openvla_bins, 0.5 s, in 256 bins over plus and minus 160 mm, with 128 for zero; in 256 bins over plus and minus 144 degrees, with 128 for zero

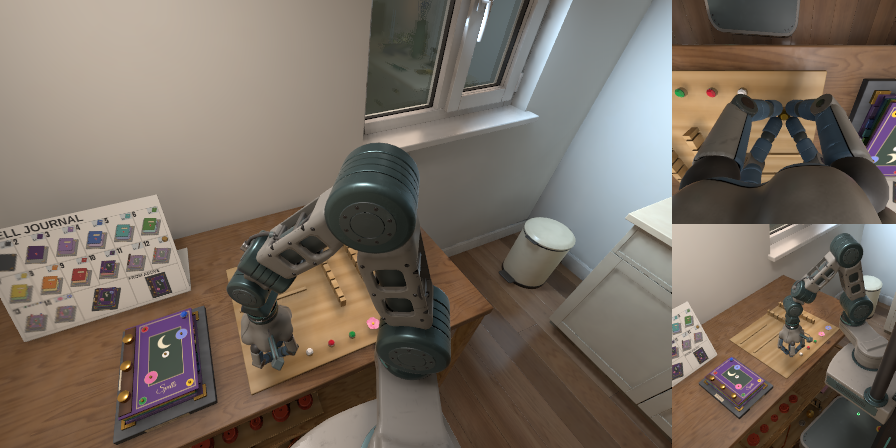R -142 286 708, 0 73 69, -93 -26 27, 14, tips 0 -16 157, 16 0 158, 0 17 157, -17 0 157. Base. Camera 793, 0 -73 -69

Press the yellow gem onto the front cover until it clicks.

40 145 105 128 128 128 0 128 128 128 128 128 128 128 128 128 128 128 128 128 128 128
